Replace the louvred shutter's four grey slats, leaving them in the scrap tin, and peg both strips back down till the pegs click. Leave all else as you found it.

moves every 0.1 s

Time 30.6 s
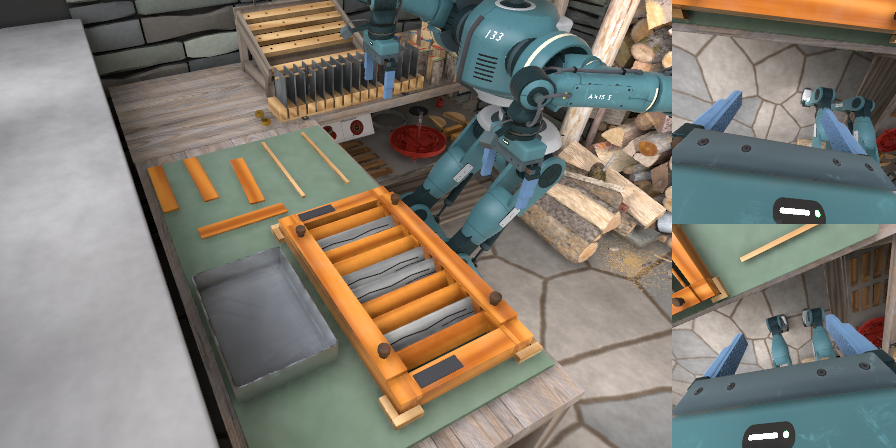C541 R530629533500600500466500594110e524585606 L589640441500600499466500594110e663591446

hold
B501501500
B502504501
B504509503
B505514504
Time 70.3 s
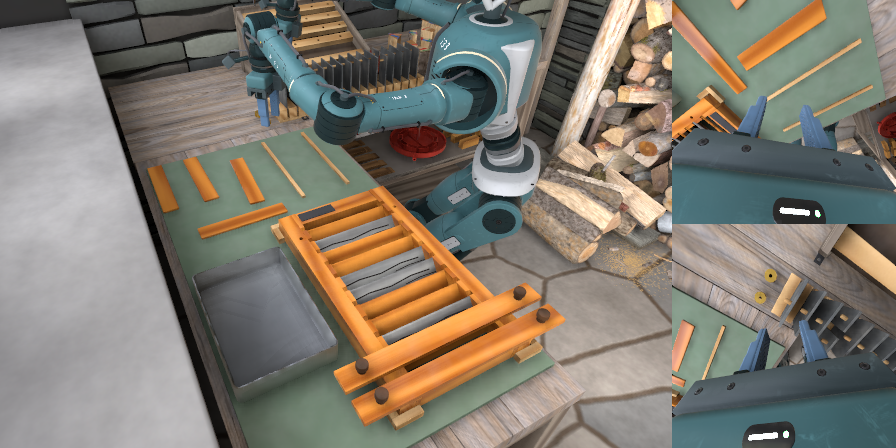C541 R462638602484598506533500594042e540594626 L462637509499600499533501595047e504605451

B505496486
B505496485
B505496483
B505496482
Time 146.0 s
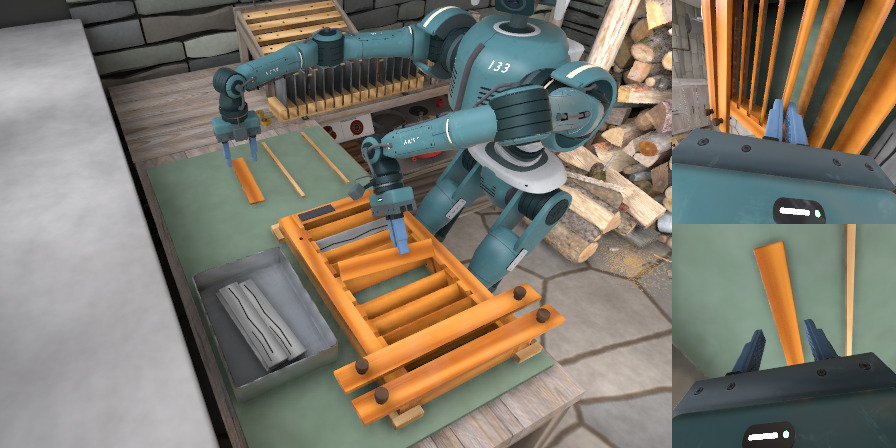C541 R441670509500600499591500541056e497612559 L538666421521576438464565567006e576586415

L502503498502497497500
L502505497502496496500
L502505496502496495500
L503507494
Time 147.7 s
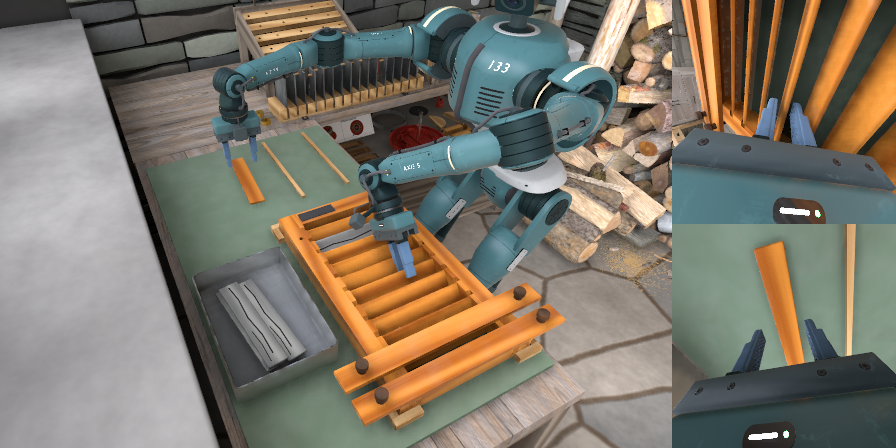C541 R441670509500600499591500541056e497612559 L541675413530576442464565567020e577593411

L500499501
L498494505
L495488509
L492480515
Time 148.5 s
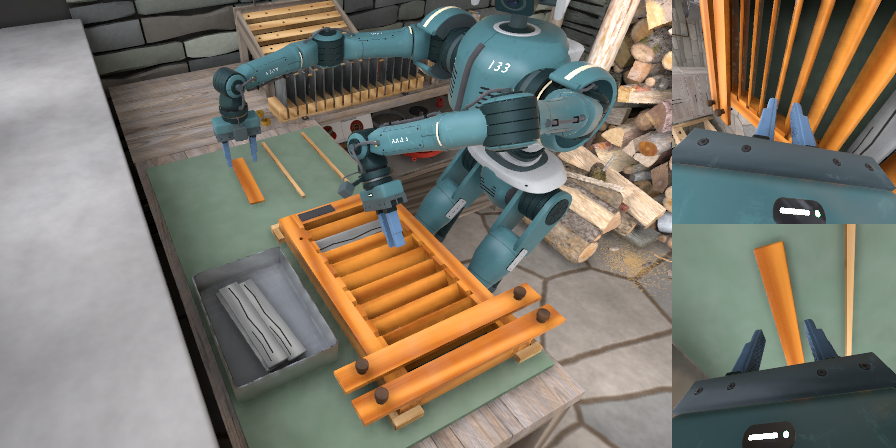C541 R441670509500600500591500541056e497612558 L534663426530576442464565567020e572589418

L475496548e471503537
R500500500 L473499552e470507542
L473500551
L476503545
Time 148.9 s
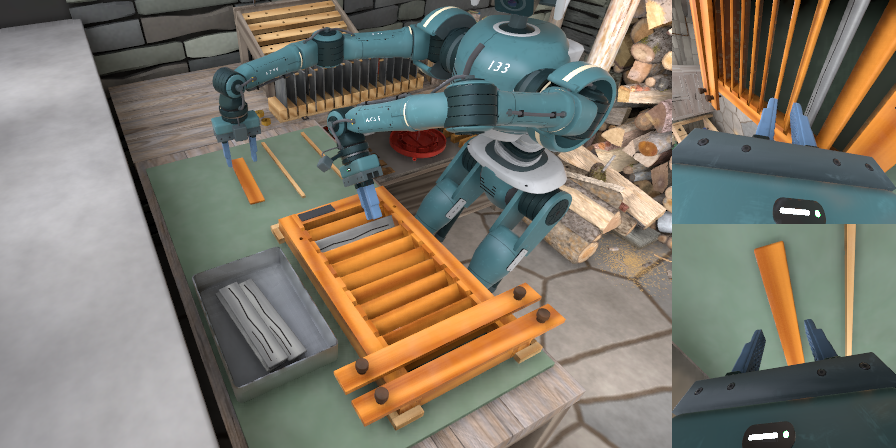C541 R441670509500600500591500541056e497612559 L523662447530576442464565567020e559591434

L481507537
L491512518
L499513501
L503509494
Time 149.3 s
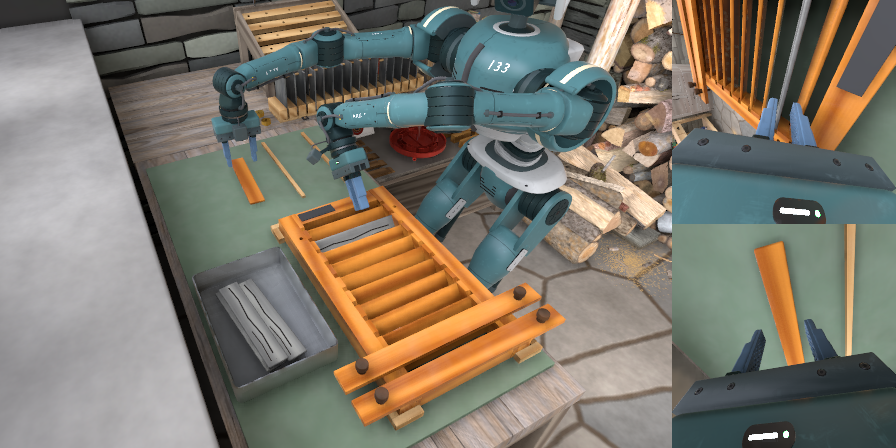C541 R441670509500600499591500541056e497612559 L518666456530576442464565567020e555597443

hold
L500501500
hold
R500501500 L500501499
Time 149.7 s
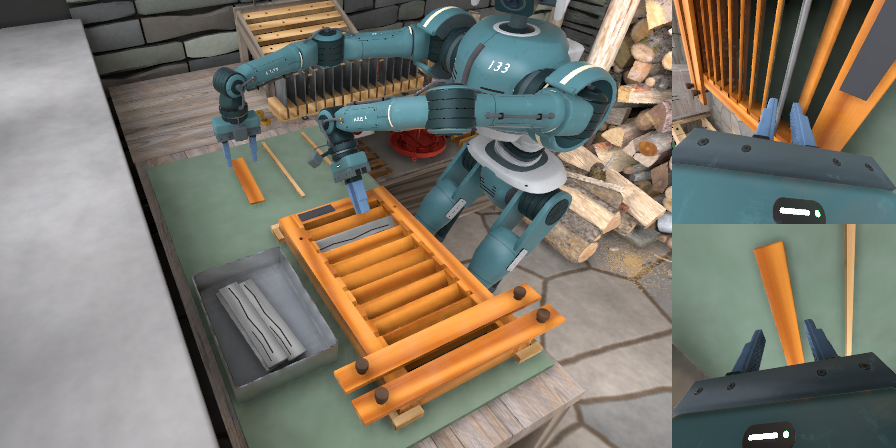C541 R441670509500600499591500541056e497612559 L519667455530576442464565567020e555597442

R500506501 L502504497
R500512502 L503508493
R500518503 L504512490
R500522503 L506514489
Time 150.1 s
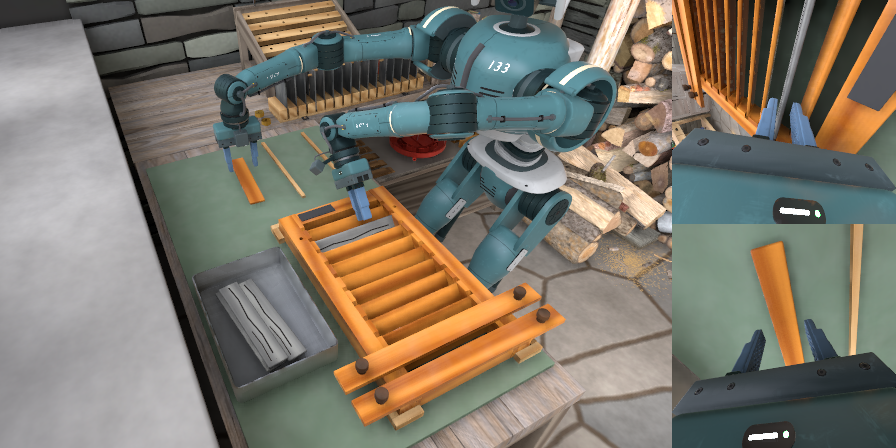C541 R441675510500600500591500541056e497614559 L520671452530576442464565567020e555598440

R500521503 L506514490e502504493
R499517502500501500500 L504511492501500500500e501501496
R500514501 L502506495e501500497
R500512500
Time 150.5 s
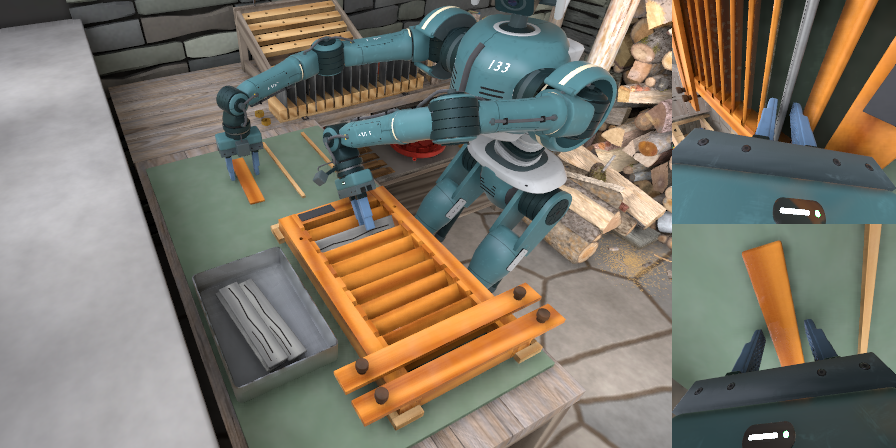C541 R441682511500600500592500540056e498617559 L522675449530576443464565567020e556599438

R500507499
R500502499500500500460 L500500501500500500480
R500502500500500500460
R500502500500500500460
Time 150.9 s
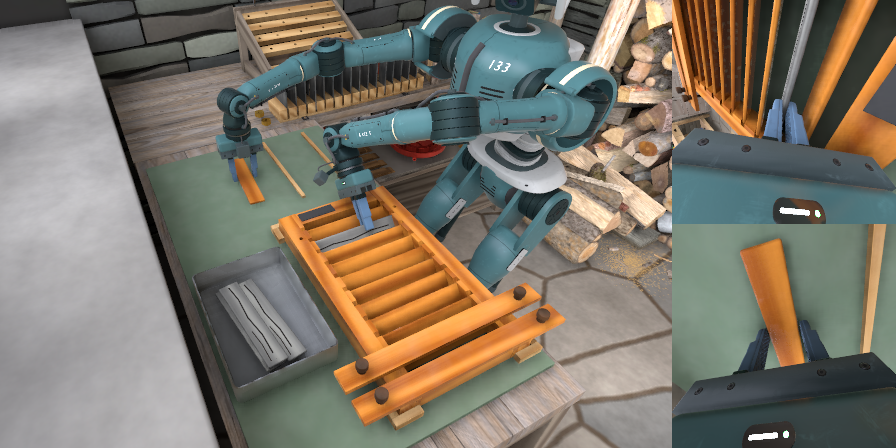C541 R441683511500600500592500540040e498618558 L522675449530576443464565567007e556599438

R500502500500499500460 L500500500
R500502500500499499490
R500502500500500499490
R500501500500500500490 L499499501
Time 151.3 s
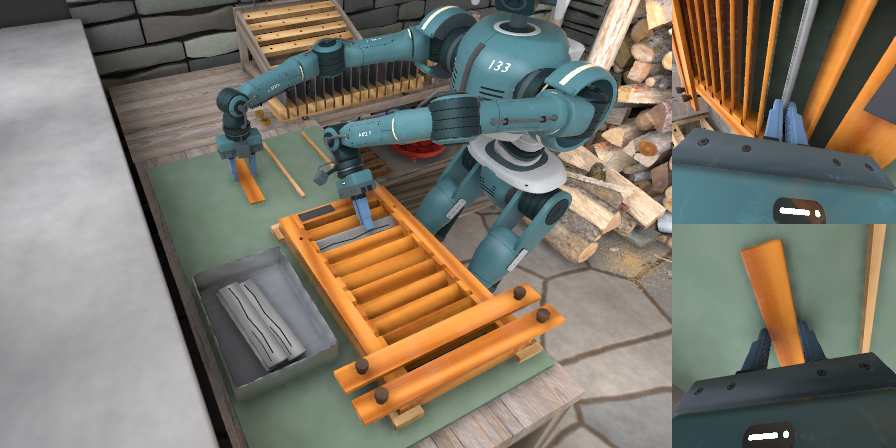C541 R441683511500600500591500541039e498618558 L522675449530576443464564567006e556599437

R500497500 L497494505
R500490500 L494487510
R500481500 L492480515
R500476500 L490475518
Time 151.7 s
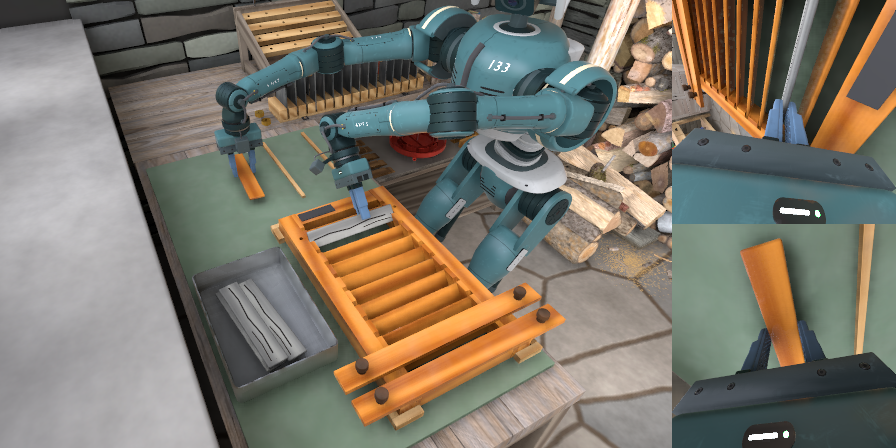C541 R441678511500600500591500541039e497616559 L519669454530576443464565567006e555598440

R500474500 L488473517500502500500
R500475500 L485474510500505500500
R500479500 L480483488501512500500
R500485500 L476492463501520500500e508489485
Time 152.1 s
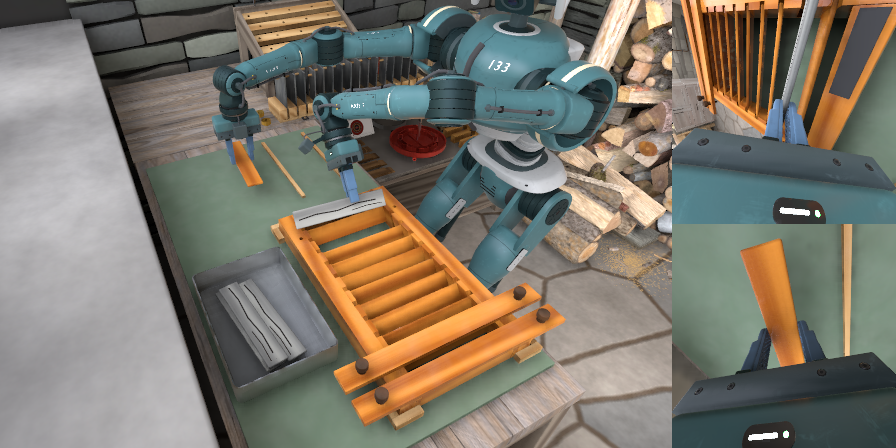C541 R441669511500600500591500541039e497611560 L512660453523577440472564572006e555594444

R500492500 L473498447502526499500e513489474
L471500443502529499500e516491469
L471500442502529500500e518494466
L471500442502529500500e520497466
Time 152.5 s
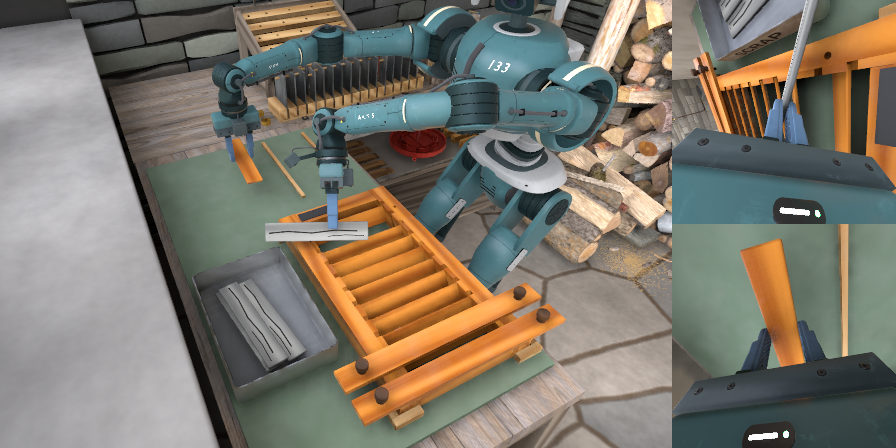C541 R441667511500600500591500541039e497610560 L500659430499578438504562578006e561590432

L471500442502529500500e521500467
L470500444502529500500e520503470
L470500444502529500500e521506471
L471500444503529500500e517511474
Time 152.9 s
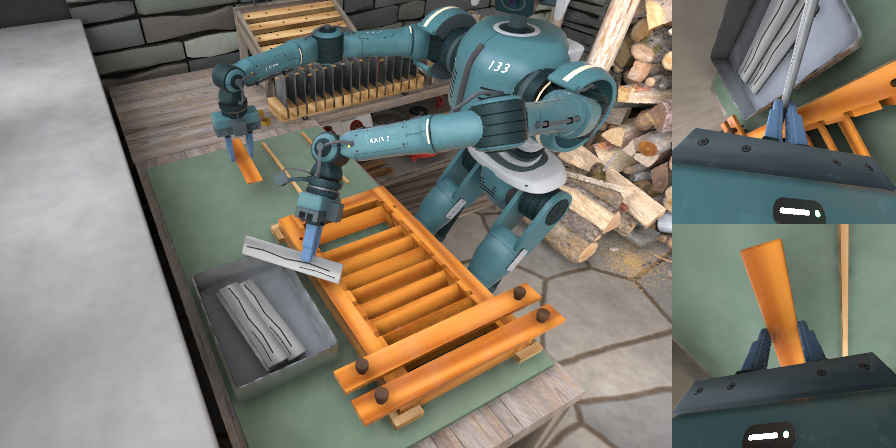C541 R441667511500600500591500541039e497610560 L488659406475580446537559572006e569591419

L472500445503529500500e516515477
L473501447502528500500e511519483
L478509457501523500500
L483517469501517500500
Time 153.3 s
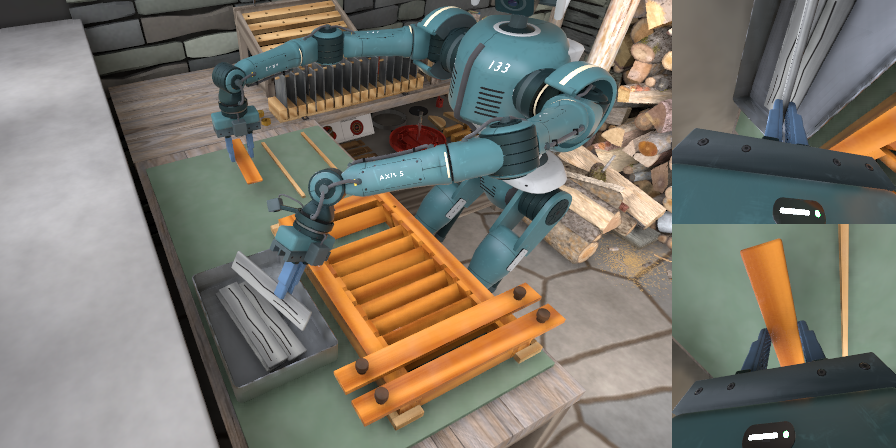C541 R441667511500600500591500541039e497610560 L478661386459582460561557555006e574599412

L491525484501509500500
L497528496
L499525502
L500518501
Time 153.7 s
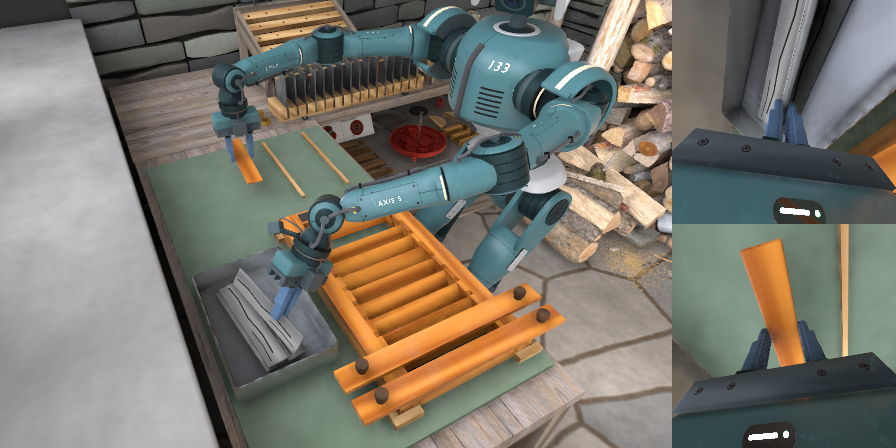C541 R441667511500600500591500541039e497610560 L476671383457582463563557552006e572607412

L500509500
hold
hold
hold
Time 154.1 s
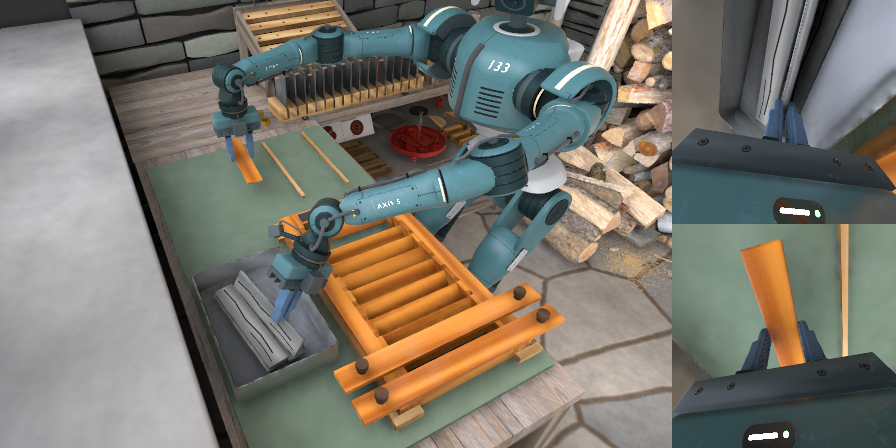C541 R441667511500600500591500541039e497610560 L476672383457582462563557552006e572608413

L501502501501500500524
hold
hold
hold
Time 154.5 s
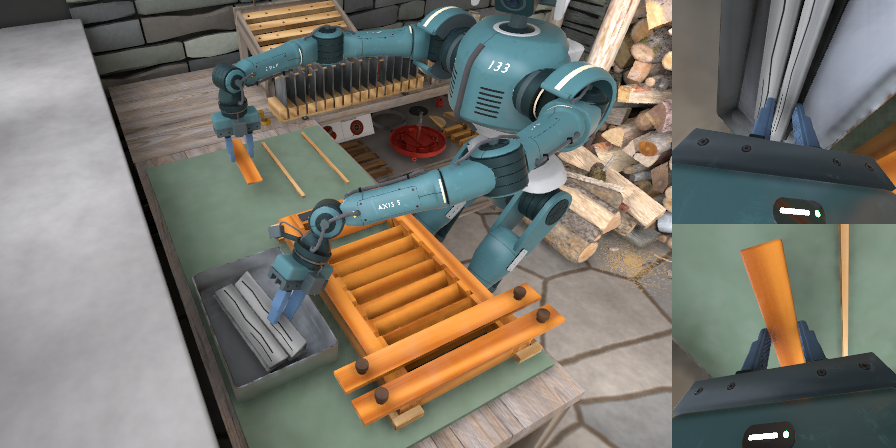C541 R441667511500600500591500541039e497611560 L477673383457582463563557552029e572609413

hold
hold
R501499499 L500499500
R504498497497497501500 L503493502
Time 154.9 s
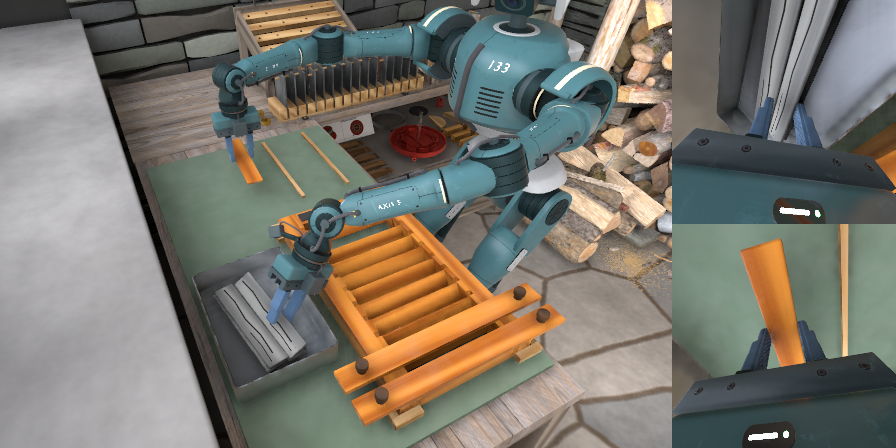C541 R441667510500600499591500541039e497610560 L477673384457582463563557553030e572609412

R508497493493493502500 L505485505
R514495489489489504500 L506474505e509480494
R519494484486485505500 L505466505500500500496e510477495
R522492482484483505500 L504462504e508477497
